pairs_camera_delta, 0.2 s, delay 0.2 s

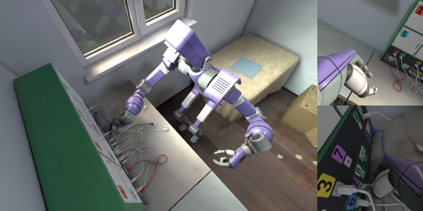R -332 200 1044, -43 88 20, -50 -41 76, 0, tips 16 37 124, 16 58 125, 7 45 63, -10 43 56. L 305 275 801, -75 9 66, 33 -81 49, 12, tips 15 -27 124, 15 -66 126, 7 -43 74, -10 -40 66. Base. Camera 1006, -7 -54 -84

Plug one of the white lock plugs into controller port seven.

R: position x=-5 y=+7 z=-4 rotation rx=-0.1 ry=-0.1 rz=+0.0 grip=+1 thumb thumb_x=+4 thumb_y=+30 thumb_z=-15 index index_x=+6 index_y=-31 index_z=-16 middle middle_x=+0 middle_y=+0 middle_z=-1 ring ring_x=+0 ring_y=+0 ring_z=+0 | L: position x=+0 y=+0 z=+0 rotation rx=+0.1 ry=+0.0 rz=-0.1 grip=+1 thumb thumb_x=+0 thumb_y=+0 thumb_z=+1 index index_x=+0 index_y=+0 index_z=+0 middle middle_x=+0 middle_y=+0 middle_z=+0 ring ring_x=+0 ring_y=+1 ring_z=+0 | base forward=+0 left=+0 turn_left=+0.0
